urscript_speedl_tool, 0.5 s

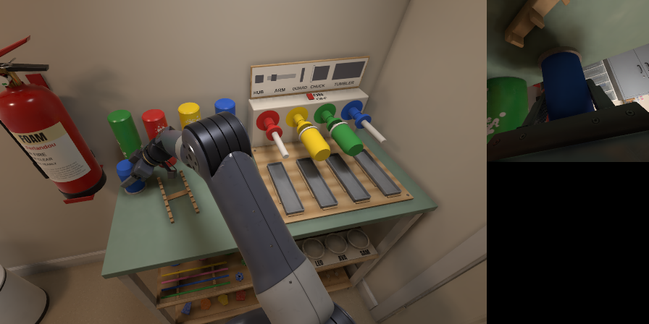R -382 581 533, -76 65 -3, 4 1 -100, 64. Base. Head -12 44. Camera 637, 0 70 72, 100 0 0

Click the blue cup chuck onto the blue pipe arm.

speedl(in_tool([-0.016, 0.013, -0.035, 0.02, 0.02, -0.05]), a=5)
rq_move(130)
set_base([0.000, 0.000, 0.000])
set_head([0.00, 0.00])
